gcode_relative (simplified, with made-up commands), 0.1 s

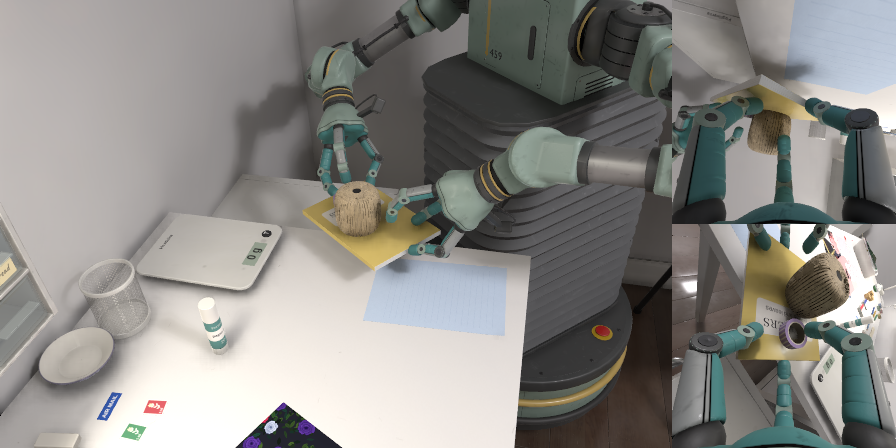R 477 25 201, 32 77 -54, 94 -21 26, 55, tips 0 -35 146, 30 17 147, -32 18 147. L 459 190 199, 52 -56 -65, 22 82 -53, 55, tips 0 35 147, 31 -17 147, -30 -17 147. Camera 872 837 811, -32 -72 -61, -88 47 -9

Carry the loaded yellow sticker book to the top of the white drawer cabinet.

T1 G91 G1 X1.7 Y-19.4 Z-0.5 A-0.1 B0.0 C-1.1 S39.4
T2 G91 G1 X5.0 Y-18.9 Z-0.2 A0.1 B0.1 C-1.4 S39.6
T2 M100 (index) -0.1 0.3 -1.2
